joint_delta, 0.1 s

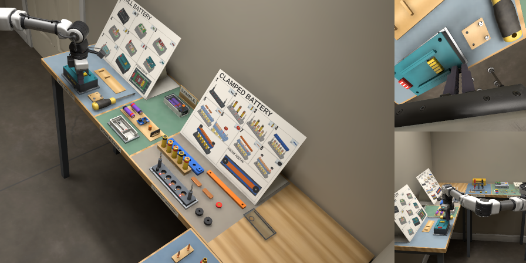R joints -42 95 86 93 -95 -93 148, 782 -47 64, 1 0 -100, -33 -94 0, 8. Torso joints 566. Base. Camera 144 -1223 1111, 56 46 -69, 74 -65 17

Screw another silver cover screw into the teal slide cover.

R500497499500502499665492 T501 B500500500
